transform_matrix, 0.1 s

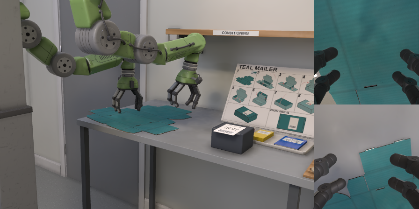R 576 -228 915, -8 14 -99, -91 40 13, 71, tips 18 -48 147, 18 38 141, -18 38 141, -18 -39 141. L 539 42 863, 0 0 -100, 91 -41 -1, 85, tips 18 53 147, 18 -48 148, -18 -48 148, -18 48 148. Base. Camera -557 -908 1211, 79 57 -22, 58 -81 2
right matrix: -0.416 -0.906 -0.077 0.576 -0.905 0.404 0.137 -0.228 -0.093 0.127 -0.988 0.915; gripper: 0.071; thumb: 0.018 -0.048 0.147; index: 0.018 0.038 0.141; middle: -0.018 0.038 0.141; ring: -0.018 -0.039 0.141
left matrix: 0.412 0.911 -0.004 0.539 0.911 -0.412 0.004 0.042 0.002 -0.006 -1.000 0.863; gripper: 0.085; thumb: 0.018 0.053 0.147; index: 0.018 -0.048 0.148; middle: -0.018 -0.048 0.148; ring: -0.018 0.048 0.148
base: 0.000 0.000 0.000

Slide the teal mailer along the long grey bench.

right matrix: -0.202 -0.973 -0.110 0.619 -0.972 0.186 0.143 -0.218 -0.119 0.136 -0.984 0.909; gripper: 0.060; thumb: 0.018 -0.039 0.140; index: 0.018 0.034 0.134; middle: -0.018 0.034 0.134; ring: -0.018 -0.034 0.134
left matrix: 0.215 0.977 0.001 0.566 0.977 -0.216 0.001 0.042 0.001 0.001 -1.000 0.861; gripper: 0.097; thumb: 0.018 0.056 0.147; index: 0.018 -0.056 0.147; middle: -0.018 -0.056 0.147; ring: -0.018 0.056 0.147
